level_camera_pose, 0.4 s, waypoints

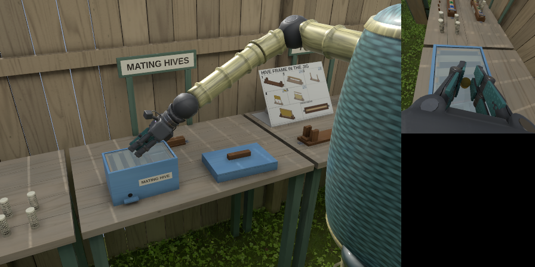R -231 535 977, -76 65 -5, -6 0 100, 21. Base. Camera 1553, -1 44 90, 100 2 0
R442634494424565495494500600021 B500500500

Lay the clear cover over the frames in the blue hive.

R442634494424565495494500600031
